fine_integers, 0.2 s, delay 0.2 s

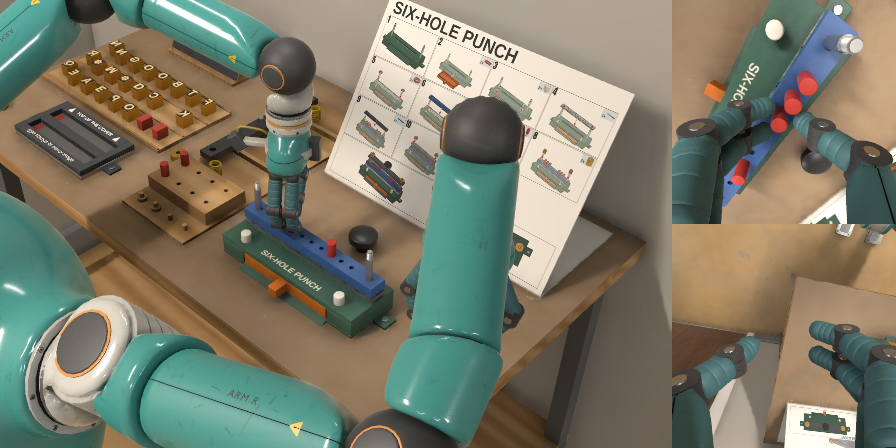R 381 -413 213, 0 0 -100, -25 97 0, 40, tips 0 -29 146, 12 28 146, -12 28 146. L 489 -40 84, -1 -2 -100, 86 52 -2, 15, tips 0 16 146, 12 -15 147, -12 -16 147. Base. Camera -193 -803 909, 55 54 -64, 71 -71 1
38142,-41291,21272,-3988,31152,6,4009,0,-2903,14564,1152,2816,14648,-1152,2816,14648,48919,-4024,8424,-15427,-27333,328,1493,0,1638,14595,1152,-1527,14706,-1151,-1602,14693,0,0,0

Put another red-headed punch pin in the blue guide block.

38142,-41319,21292,-3987,31152,6,4031,0,-2933,14570,1151,2842,14675,-1151,2842,14674,48926,-4016,11027,-15436,-27343,179,1483,0,1653,14592,1152,-1561,14704,-1151,-1547,14694,5,-4,0
